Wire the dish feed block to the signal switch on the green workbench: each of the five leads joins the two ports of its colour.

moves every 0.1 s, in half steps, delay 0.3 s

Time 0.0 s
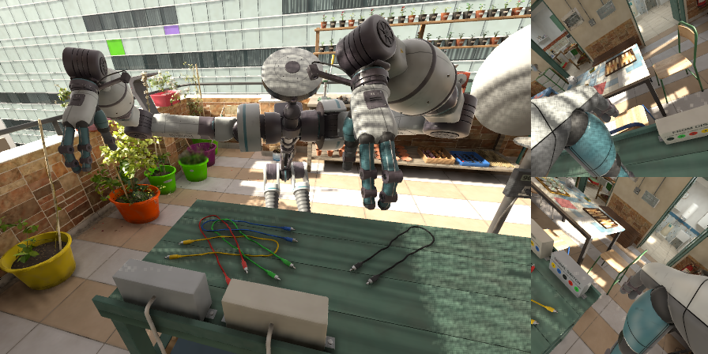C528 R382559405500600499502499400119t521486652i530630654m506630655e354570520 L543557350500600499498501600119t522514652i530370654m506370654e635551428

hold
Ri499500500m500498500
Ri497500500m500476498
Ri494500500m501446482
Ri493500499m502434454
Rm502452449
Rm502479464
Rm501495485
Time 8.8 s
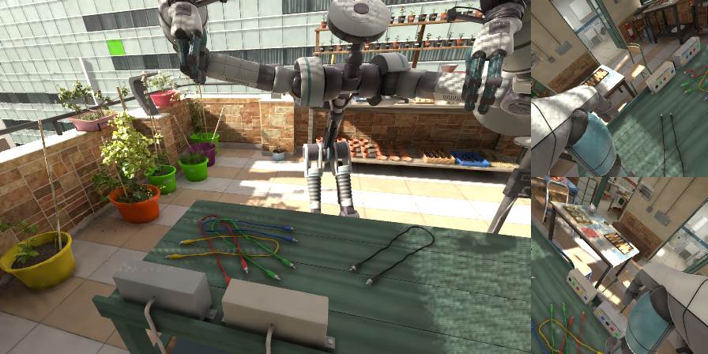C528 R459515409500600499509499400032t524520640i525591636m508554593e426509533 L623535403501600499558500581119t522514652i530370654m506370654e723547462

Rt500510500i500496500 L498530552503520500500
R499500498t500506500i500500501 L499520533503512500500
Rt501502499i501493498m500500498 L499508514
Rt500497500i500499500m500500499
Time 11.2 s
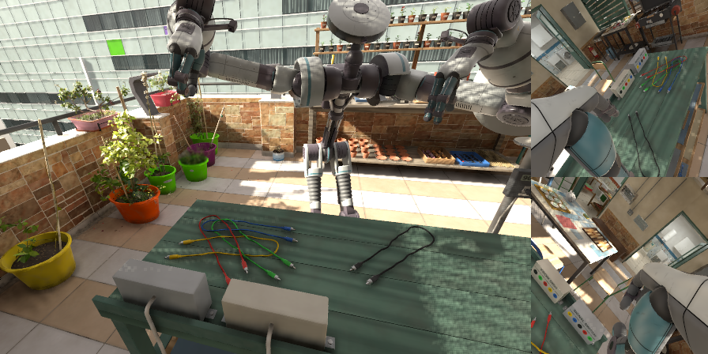C528 R452524397477596484500484401013t524535633i526581635m508554593e426509534 L623544420501600500577500564119t522514652i530370654m506370654e730556469

R493506471477492525500e496508511
R495494470474486528500e496510514
R498484470472482532500e496512514
R500474470472478538500e495516512
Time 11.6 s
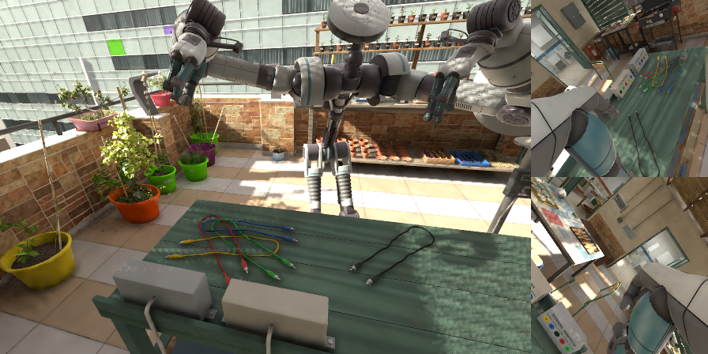C528 R450526391463588471506471405013t524535633i526581635m508554593e426510536 L623544420501600500577500564119t522514652i530370654m506370654e730556469

R506464471472474544500e495516512
R513460473470472548500
R523460477470468550500
R532458482471466552500
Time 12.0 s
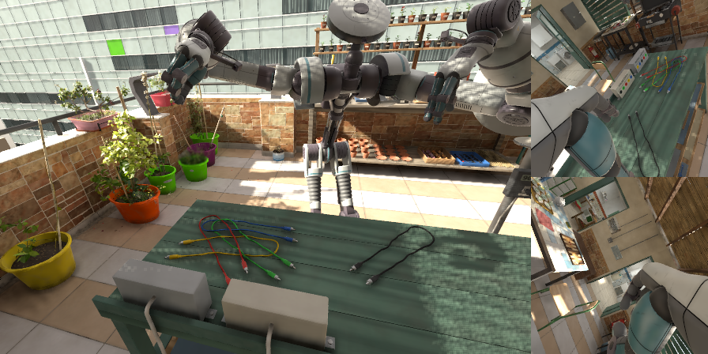C528 R449521385450572452525459412013t524535633i526581635m508554593e425511538 L623544420501600500577500564119t522514652i530370654m506370654e730556469

R543462489472466553500
R556468494472464556500
R565474499474462558500e494528508
R572482503475462562500e494528508
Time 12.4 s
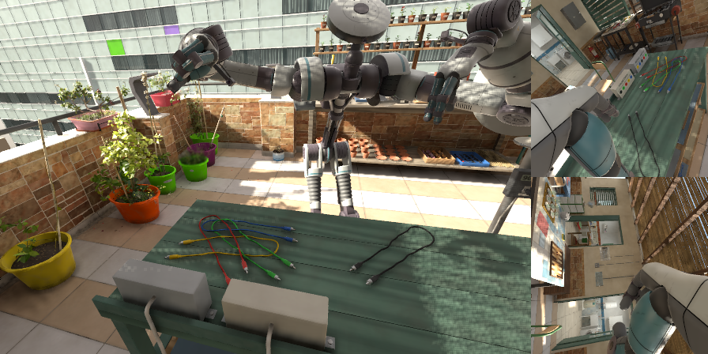C528 R454511380443540429557457430013t524535633i526581635m508554593e424514540 L623544420501600500577500564119t522514652i530370654m506370654e729556469

R573488508475462565500e494532505
R572494509474464568500
R566494506473468566500
R561498502473470566500
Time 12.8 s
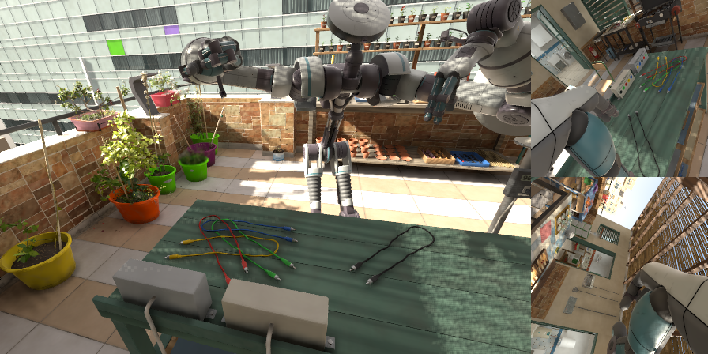C528 R468505379454503411586478455013t524535633i526581635m508554593e423519542 L623544420501600500577500564119t522514652i530370654m506370654e730556469

R558504499472472565500
R558508499470474566500
R561514500470474566500
R562520501472474568500
